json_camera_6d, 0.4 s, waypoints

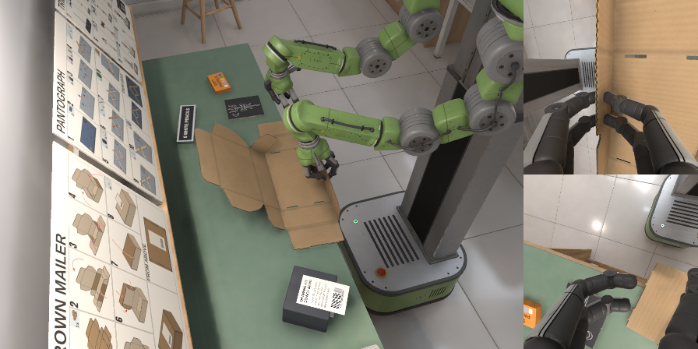R 63 -259 1635, 6 43 90, 56 74 -39, 67, tips 18 21 114, 18 104 128, -18 104 128, -18 17 119. L 177 -1 1421, 30 59 75, -93 36 10, 0, tips 18 -4 140, 18 -17 143, -18 -17 143, -18 -4 141. Base. Camera 1919, -1 -65 -76
{"right": {"position": [0.063, -0.259, 1.635], "rotation": [0.829, -0.526, 0.189, 0.555, 0.736, -0.386], "gripper": 0.067, "thumb": [0.018, 0.021, 0.114], "index": [0.018, 0.104, 0.128], "middle": [-0.018, 0.104, 0.128], "ring": [-0.018, 0.017, 0.119]}, "left": {"position": [0.177, -0.001, 1.421], "rotation": [0.211, 0.727, -0.653, -0.930, 0.356, 0.095], "gripper": 0.000, "thumb": [0.018, -0.004, 0.140], "index": [0.018, -0.017, 0.143], "middle": [-0.018, -0.017, 0.143], "ring": [-0.018, -0.004, 0.141]}, "base": [0.000, 0.000, 0.000]}

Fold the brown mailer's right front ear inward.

{"right": {"position": [0.101, -0.235, 1.635], "rotation": [0.703, -0.671, 0.236, 0.700, 0.593, -0.397], "gripper": 0.067, "thumb": [0.018, 0.021, 0.114], "index": [0.018, 0.104, 0.128], "middle": [-0.018, 0.103, 0.128], "ring": [-0.018, 0.017, 0.119]}, "left": {"position": [0.178, -0.001, 1.421], "rotation": [0.211, 0.729, -0.652, -0.929, 0.357, 0.099], "gripper": 0.000, "thumb": [0.018, -0.018, 0.132], "index": [0.018, 0.013, 0.127], "middle": [-0.018, 0.012, 0.127], "ring": [-0.018, -0.033, 0.116]}, "base": [0.000, 0.000, 0.000]}
